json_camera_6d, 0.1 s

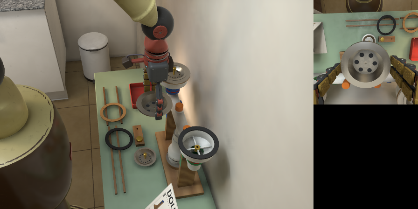R -7 -7 971, -3 70 71, -20 -70 68, 112. Camera 1011, 2 -70 -71
{"arm": {"position": [-0.007, -0.007, 0.971], "rotation": [-0.980, 0.118, -0.160, -0.196, -0.705, 0.682], "gripper": 0.112}}

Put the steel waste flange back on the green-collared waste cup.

{"arm": {"position": [0.024, -0.002, 0.924], "rotation": [-0.980, 0.117, -0.159, -0.195, -0.698, 0.689], "gripper": 0.107}}
